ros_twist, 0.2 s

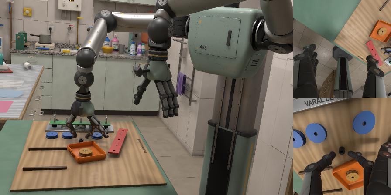R 554 -304 46, 1 0 -100, -75 66 -1, 31, tips 0 -26 145, 23 99 132, 0 23 146, -23 101 130. L 541 63 262, 0 0 -100, 0 -100 0, 126, tips 0 76 145, 23 -74 147, 0 -74 147, -23 -74 147. Base. Camera 1247 709 527, -70 -67 -24, -71 70 9

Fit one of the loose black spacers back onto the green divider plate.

right_twist: {linear: {x: -0.001, y: 0.001, z: -0.056}, angular: {x: 0.00, y: 0.00, z: 0.00}}
right_gripper: {position: 0.023}
right_thumb: {thumb_x: 0.000, thumb_y: 0.013, thumb_z: 0.000}
right_index: {index_x: 0.000, index_y: 0.000, index_z: 0.000}
right_middle: {middle_x: 0.000, middle_y: -0.006, middle_z: -0.002}
right_ring: {ring_x: 0.000, ring_y: 0.000, ring_z: 0.000}
left_twist: {linear: {x: 0.000, y: 0.000, z: 0.000}, angular: {x: 0.00, y: 0.00, z: 0.00}}
left_gripper: {position: 0.126}
left_thumb: {thumb_x: 0.000, thumb_y: 0.000, thumb_z: 0.000}
left_index: {index_x: 0.000, index_y: 0.000, index_z: 0.000}
left_middle: {middle_x: 0.000, middle_y: 0.000, middle_z: 0.000}
left_ring: {ring_x: 0.000, ring_y: 0.000, ring_z: 0.000}
cmd_vel: {linear: {x: 0.000, y: 0.000}, angular: {z: 0.00}}
